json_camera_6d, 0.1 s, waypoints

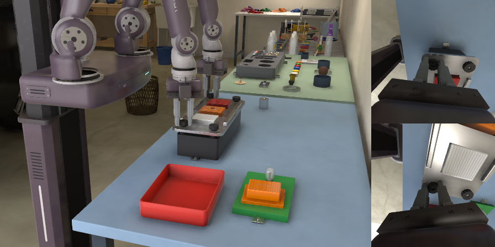R -6 -8 1186, -2 94 33, 99 -2 10, 25. L 91 -104 1459, 0 94 33, 92 14 -38, 25. Base. Camera 491, 0 -94 -33
{"right": {"position": [-0.006, -0.008, 1.186], "rotation": [-0.104, -0.332, 0.937, 0.995, -0.020, 0.103], "gripper": 0.025}, "left": {"position": [0.091, -0.104, 1.459], "rotation": [0.403, -0.303, 0.864, 0.915, 0.137, -0.378], "gripper": 0.025}, "base": [0.000, 0.000, 0.000]}

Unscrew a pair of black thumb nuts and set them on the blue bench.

{"right": {"position": [-0.005, -0.008, 1.187], "rotation": [-0.379, -0.314, 0.871, 0.925, -0.119, 0.360], "gripper": 0.000}, "left": {"position": [0.090, -0.104, 1.459], "rotation": [0.129, -0.328, 0.936, 0.992, 0.048, -0.120], "gripper": 0.000}, "base": [0.000, 0.000, -0.001]}
